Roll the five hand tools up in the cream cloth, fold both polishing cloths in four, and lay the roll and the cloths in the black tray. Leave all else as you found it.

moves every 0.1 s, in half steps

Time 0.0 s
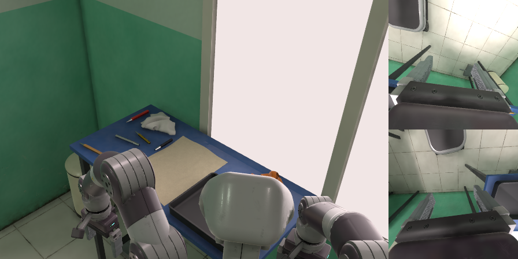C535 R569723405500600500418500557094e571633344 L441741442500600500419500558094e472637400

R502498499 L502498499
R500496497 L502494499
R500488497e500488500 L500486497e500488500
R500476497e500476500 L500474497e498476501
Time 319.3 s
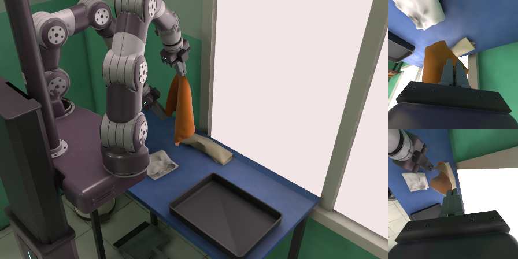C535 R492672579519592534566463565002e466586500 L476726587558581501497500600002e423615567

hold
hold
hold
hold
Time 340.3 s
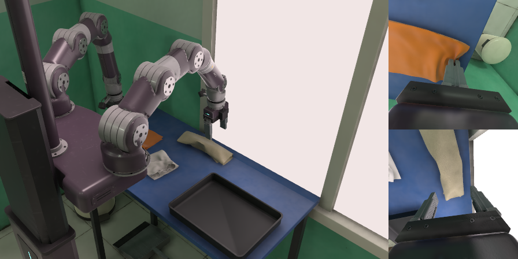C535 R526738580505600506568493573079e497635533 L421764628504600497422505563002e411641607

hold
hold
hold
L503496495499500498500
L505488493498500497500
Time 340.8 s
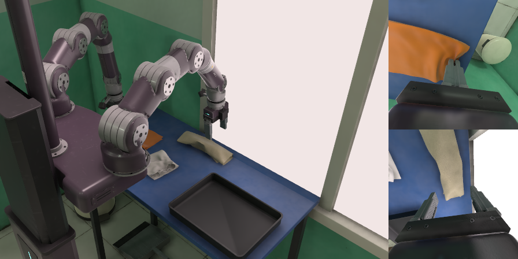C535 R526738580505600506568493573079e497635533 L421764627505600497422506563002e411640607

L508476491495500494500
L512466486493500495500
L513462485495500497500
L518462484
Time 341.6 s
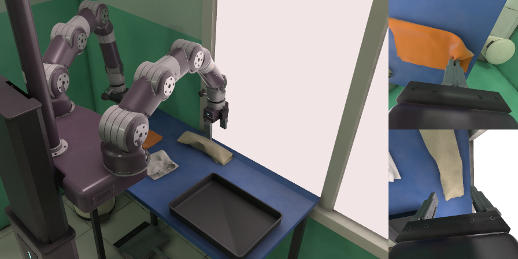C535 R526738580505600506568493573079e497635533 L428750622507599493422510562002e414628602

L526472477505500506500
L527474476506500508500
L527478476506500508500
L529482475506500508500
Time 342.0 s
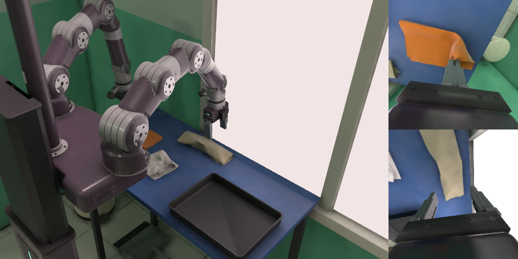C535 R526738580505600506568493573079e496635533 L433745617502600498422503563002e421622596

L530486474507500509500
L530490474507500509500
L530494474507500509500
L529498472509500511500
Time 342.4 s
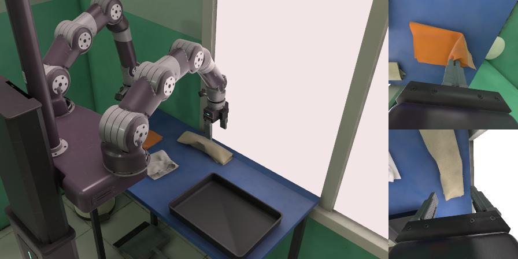C535 R526738580505600506568493573079e496635533 L439743613496600503422495563002e429620590

L530502474510500513500
L530504474510500513500
L527508473510500513500
L526512475511500511500
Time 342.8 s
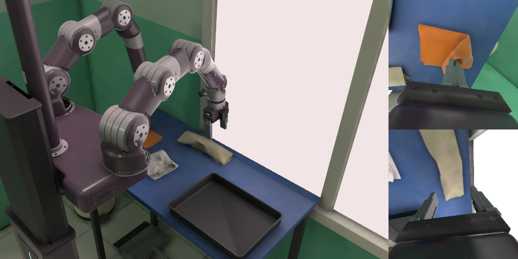C535 R526738580505600506568493573079e496635533 L446744607485598511424481562002e438622583

L526514477510500510500
L524512479509500511500
L516508482506500508500
L510506487504500505500
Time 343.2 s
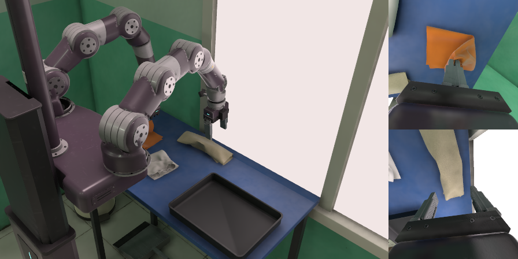C535 R526738580505600506568493573079e496635533 L452747603477596518426471560002e445627577

hold
hold
hold
L499498498
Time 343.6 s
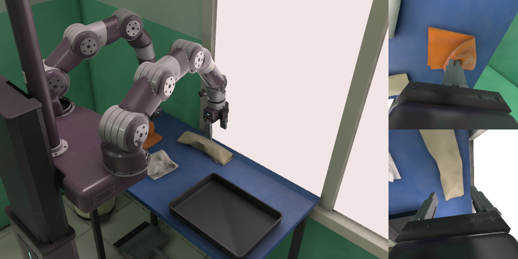C535 R526738580505600506568493573079e496635532 L452748602476595518426470560002e446627576

hold
hold
L496496501
L489494506498500497500
L481490512495500494500
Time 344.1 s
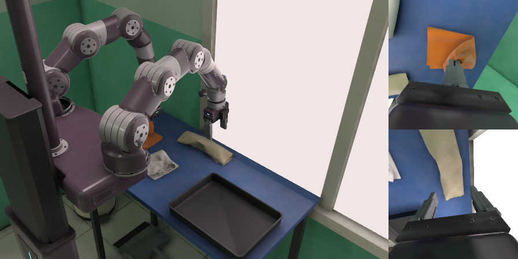C535 R526738580505600506568493573079e497635533 L451747603477596518426471560002e445627577

L475486517494500489500
L472484519493500488500
L470484521491500489500
L470488521491500489500
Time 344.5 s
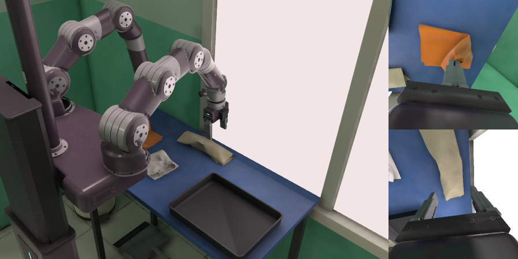C535 R526738580505600506568493573079e497635533 L447744607485598513424480562002e437622583

L470490521491500489500
L469494522491500489500
L467498523491498489500
L467502523493500491500
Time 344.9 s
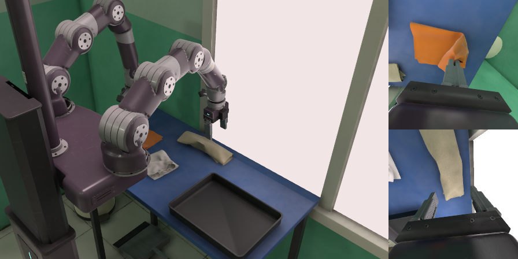C535 R526738580505600506568493573079e497635532 L440743612493600506423491563002e429620590

L470504523493500491500
L472508522491500489500
L470512521491500489500
L471514518493502491500
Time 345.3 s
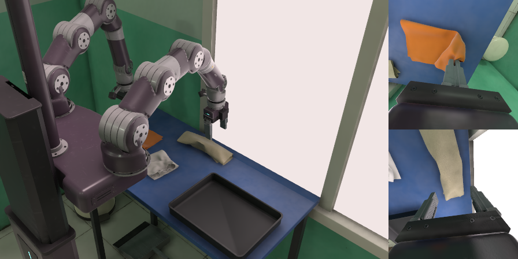C535 R526738580505600506568493573079e497635532 L433745618502600498422503562002e420622597

L474516518493502491500
L475520517493500491500
L475522517494500489500
L475524517495500491500
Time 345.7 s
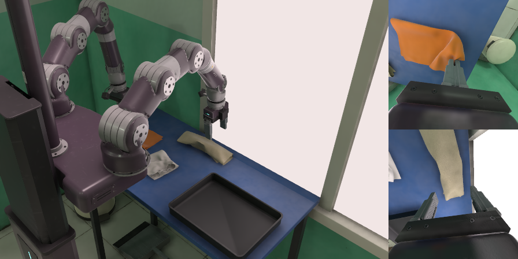C535 R526738580505600506568493573079e497635532 L428749621508599493423511562002e413628602

L477526516496500495500
L478528514
L480530513499500498500
L481530512502500499500
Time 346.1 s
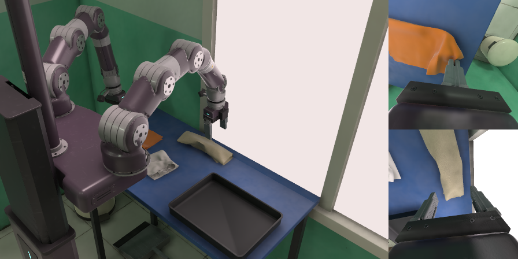C535 R526738580505600506568493573079e497635532 L423757626512599490423516562002e408635606

L481528512504500502500
L488520507
L492512503502500503500
L496504501
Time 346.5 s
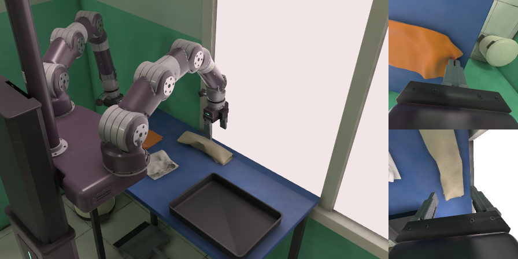C535 R526738580505600506568493573079e497635532 L420762628511599491423514562002e407640608

L499500498
hold
hold
L500496497502500503500
L502492496505500506500
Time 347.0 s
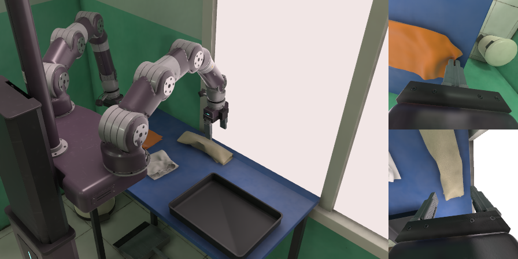C535 R526738580505600506568493573079e497635533 L420762628510599492423512562002e407640608

L502486493509500511500
L503482490511500514500
L503480490512500516500
L504480489514500517500
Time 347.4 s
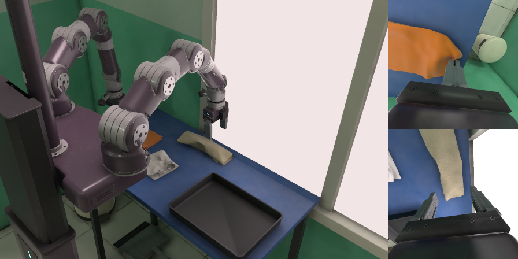C535 R526738580505600506568493573079e497635532 L420759627500600500422500563002e412636605

L505478491514500517500
L505478491514500517500
L503480490514500517500
L503482490512500516500
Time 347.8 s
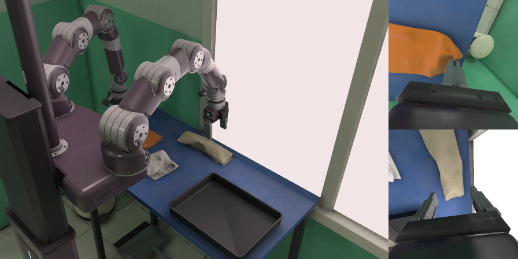C535 R526738580505600506568493573079e496635533 L421755626489599509423486563002e419632600

L502484493510498513500
Re500504500 L502488496508498507500e517496492
L500494497504500505500
hold
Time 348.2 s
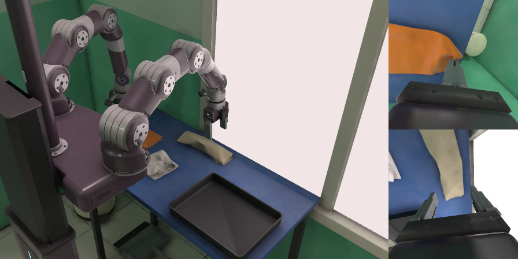C535 R526738580505600506568493573079e496635532 L421753625481597515425476561002e422631597

hold
hold
hold
hold
L503494495499500498500
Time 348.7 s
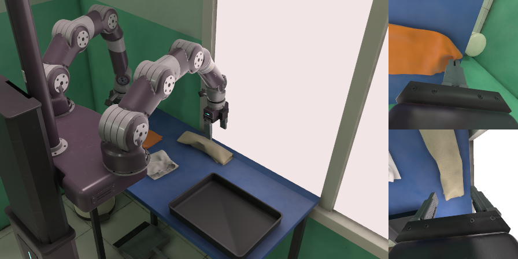C535 R526738580505600506568493573079e496635532 L422753625481597515425476561002e422631597

L508490491498500497500
L516484485495500494500
L524478482494500489500
L526476477494500489500
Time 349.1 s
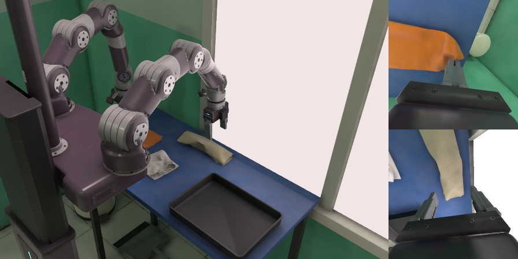C535 R526738580505600506568493573079e496635532 L426749622486598512423482562002e423627596

L527476476494502492500
L530478477
L530478477498500497500
L529480475
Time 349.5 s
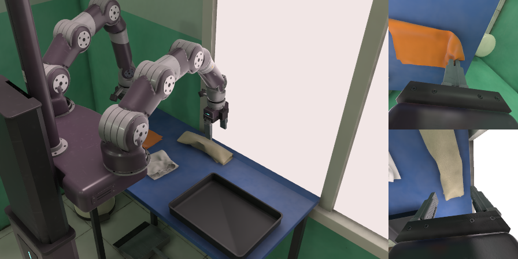C535 R526738580505600506568493573079e496635532 L431745618489599509423486563002e425622593

L529484475
L529490472500500503500
L530492474504500505500
L530496474505500506500
